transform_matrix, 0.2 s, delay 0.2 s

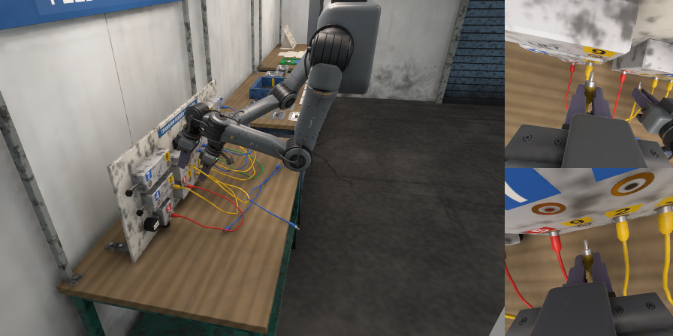R 532 80 119, 38 16 -91, 0 -99 -17, 14. L 532 250 280, 37 0 -93, 0 -100 0, 14. Base. Camera 32 1247 871, 20 -85 -49, -97 -22 -2
right matrix: 0.926 0.001 0.378 0.532 -0.064 -0.985 0.160 0.080 0.372 -0.172 -0.912 0.119; gripper: 0.014
left matrix: 0.928 0.002 0.372 0.532 0.003 -1.000 -0.001 0.250 0.372 0.002 -0.928 0.280; gripper: 0.014
base: 0.000 0.000 0.000

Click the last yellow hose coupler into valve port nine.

right matrix: 0.925 -0.002 0.379 0.539 -0.068 -0.985 0.159 0.079 0.373 -0.173 -0.911 0.109; gripper: 0.000
left matrix: 0.928 0.003 0.373 0.539 0.004 -1.000 -0.001 0.250 0.373 0.003 -0.928 0.279; gripper: 0.000
